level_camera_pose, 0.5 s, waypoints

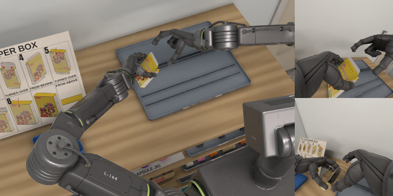R 79 914 738, -64 72 -28, -50 -11 86, 72, tips 13 -3 105, 20 82 106, 5 82 105, -8 34 55, -18 33 50. L 39 965 720, 75 58 31, 37 1 -93, 56, tips 13 -6 105, 18 -74 106, 4 -74 105, -11 -74 102, -23 -71 92. Base. Camera 1182, 3 85 53, 100 -3 0
R520729434436572472450489586072t500500500i500500500m500500500r500500500l500500500 L510741430575558531537501407056t500500500i500500500m500500500r500500500l500500500 B500500500

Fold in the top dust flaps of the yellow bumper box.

R517732433442578475449490586072t500499500 L510741430575558531537501407040t501477497i499511500m500507499r500503500
